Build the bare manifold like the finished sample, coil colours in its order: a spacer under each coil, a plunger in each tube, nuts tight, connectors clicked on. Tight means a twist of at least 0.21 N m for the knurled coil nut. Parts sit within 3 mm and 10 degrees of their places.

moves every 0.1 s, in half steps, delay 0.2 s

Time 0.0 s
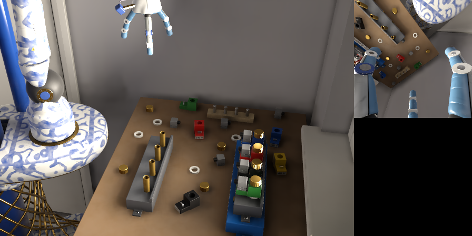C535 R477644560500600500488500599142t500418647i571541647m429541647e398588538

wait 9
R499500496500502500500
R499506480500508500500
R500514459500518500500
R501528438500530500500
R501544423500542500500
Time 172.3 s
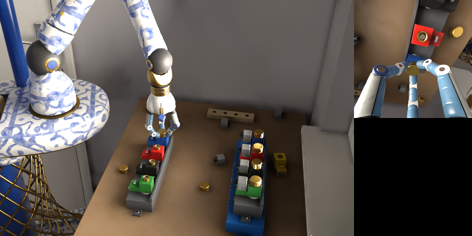C535 R487709529501600500414501550022t500481646i518507646m484510646e448587570

R499500502502542500500e510530545
R499500502500530502500e508528539
R498498500500516502500
hold
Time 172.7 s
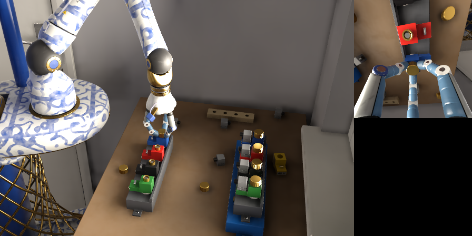C535 R487709529501600500436501577022t500480646i517509646m485509646e450592578

Rt500520490i473490484m520482486
hold
Rt500515493i479492489m516487490
R498498500500502500500t500505498i492497497m505495497
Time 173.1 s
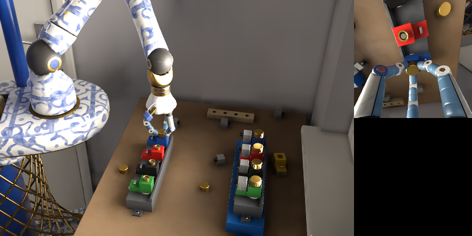C535 R487709529501600500441500581022t500480646i516509646m485509646e451594580

Rt500499500i500501500m499500500
R498500500t500499500i501501500m499500500
R498500500500494500500t500499500i501502500m499501500
R500500500500456500500t500499499i502502499m498501499
R500500500500416500500t500497499i503502499m497502499
R500500500500398498500m497501500
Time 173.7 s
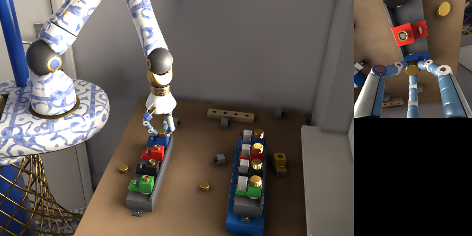C535 R487709529501600500441500580027t500477647i518510647m483511646e450594580

R500498500500394498500i502501500m498501500
R500498500498394499500i502501501m498501501
R500500500498394499500t500500501m498501501
R500500500500394500500
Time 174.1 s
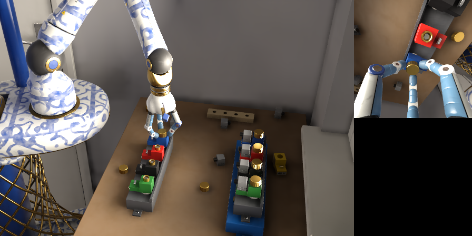C535 R487709529501600500403501525032t500474646i521512646m480512646e449589573

R500498498500400500500
R502498500500438498500m499500500
R500500500500478500500
R500500500
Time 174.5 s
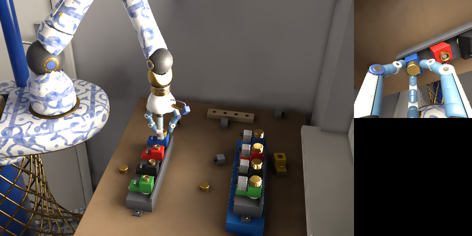C535 R487710529501600500413500450035t500474647i522512647m479513647e447585565

R500500500500500500500
hold
hold
Rt500503500i497499500m502499500
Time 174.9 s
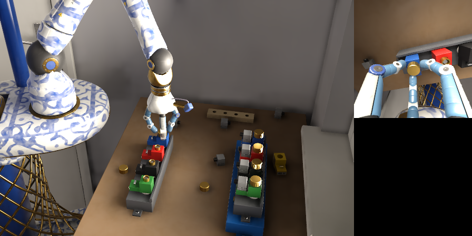C535 R487710529501600500419500442035t500474647i522512647m478513647e447584564

Rt500505500i495498500m504498500
Rt500505500
Rt500505500i498499500m504497500
Rt500505500i500500499m504497500
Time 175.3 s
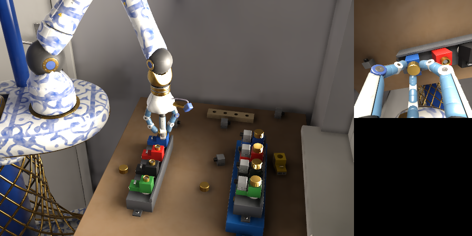C535 R487710529501600500419501442030t500478647i520512647m480512647e447584564

Rt500501500m504497500
Rt500502499i498499499m501500499
R500500498500504500500t500509496i488493495m510495495
R500500498500522500500t500516492i479488489m518490489
R500500500500540500500i481489490e505508521
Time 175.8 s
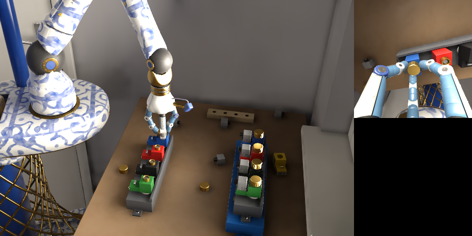C535 R487709529501600500419501442026t500480647i520512647m483510647e447584564

R500498500500550500500t500516492i481490490m517489490
R500498500500552500500t500517491i477490488m518486488
R500498498500554500500t500519490i473491486m519483487
R500498498502552500500t500521489i470492484m519481485
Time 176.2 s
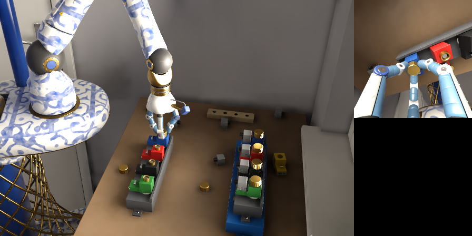C535 R487710529501600500407501463023t500481646i520508646m486511646e448585567

R498500499502540501500m519480485
R498498499500524502500i470496485m519478485
R498498500500520500500i470498485m519478484
R498498500500518500500i469499485m518477484
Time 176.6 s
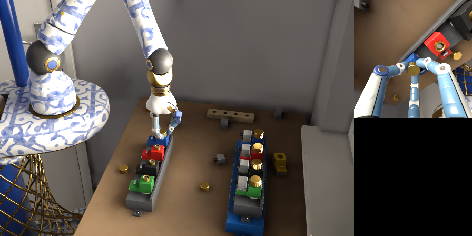C535 R487710529501600500400501497022t500482646i520503646m487513646e449587570

R496498501500518500500
R496498501500518500500i469500485m518475484
R498498500500518500500
R498500500500518502500
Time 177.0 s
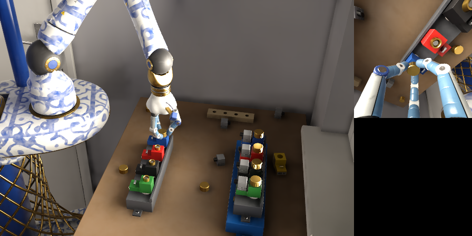C535 R487710529501600500401501510022t500482646i519506646m487512646e449588571

R500500500500498500500t501521489m517475483
hold
hold
hold
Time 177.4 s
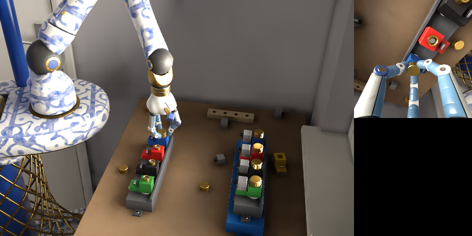C535 R487710529501600500401501515022t500482646i518508646m485511646e449588572

hold
Rt501518491i475496488m518480486
Rt500508497i490498496m508492496
Rt500499500i501500500m500501500
Rt500499500m499501500
R498500500t500498500i501501500m498501500
Ri501502500m498500500
Rt500496500i503503500m496502500
Rt500495499i503504500
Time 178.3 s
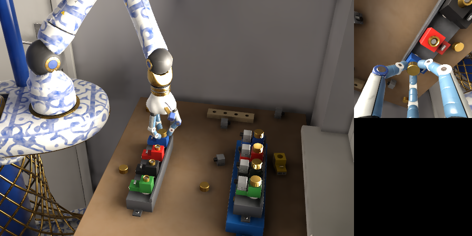C535 R487709529501600500401501515026t500479647i520509646m482511647e449588572

Rm496502500
Rt500498500i501501500m497502500
Rm498501500
hold
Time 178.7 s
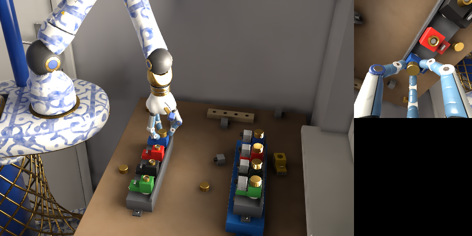C535 R487710529501600500401501515035t500474646i523513646m479512646e449588572

Rm501500500
Ri499500500m501500500
hold
Rt500499500i500501500m499500500
R500488500t500498500i502501500m498501500
R500470500500498500500
R500462506500478500500
R496470517500452500500
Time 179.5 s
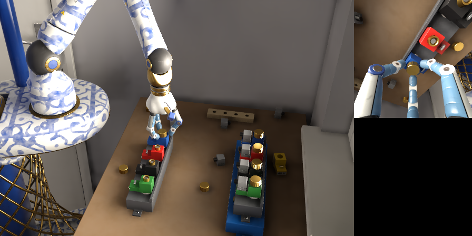C535 R487709529501600500401501515037t500473647i523513646m477513646e448588572

R493482531498430500500
R490492542498418500500
R490500550500412500500
R489506552500414500500
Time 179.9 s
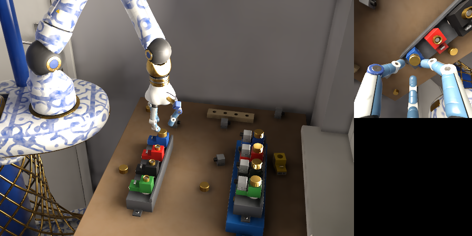C535 R487703532501600500401501485040t500472647i524514646m476514647e441583571

R489510554500414500500
R488512557500416500500
R488512557500416500500
R488514557500418500500
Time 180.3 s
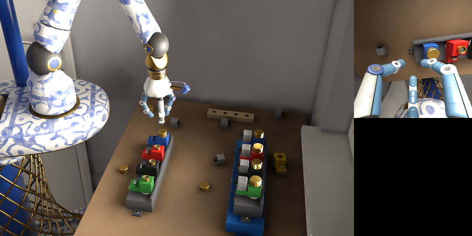C535 R484704543501600500430501428040t500472647i524514646m476514647e436579568

R486516559500416500500
R487518561500416500500
R487518561500418500500
R487518561500420500500
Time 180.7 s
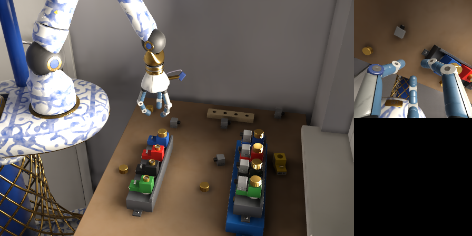C535 R482707556501600499485500401040t500472647i524514646m476514647e434578568

R487520563500420502500
R485520564502420501500
R485520564502422500500
R484522568502422500500
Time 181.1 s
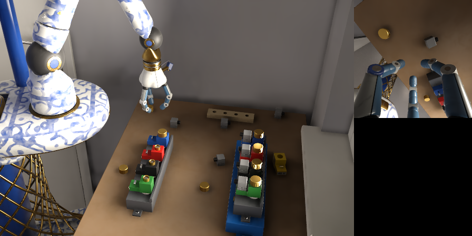C535 R479711569500600499544499410040t500472647i524514646m476514647e435579571

R485522570500424500500
R487522569500428500500
R487520561502442500500
R491514546502460501500
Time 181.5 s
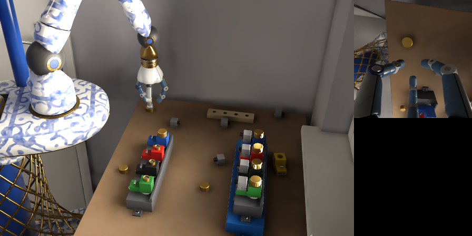C535 R476716584500600499586499449040t500472647i524514646m476514647e437582575

R494508526500478502500
R499502511502492500500
hold
hold
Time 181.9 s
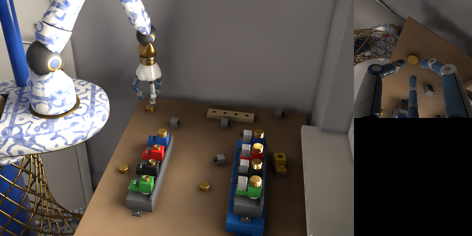C535 R474719594500600499598500479040t500472647i524514646m476514647e438584579

hold
R500502500
R500514500
R500528500
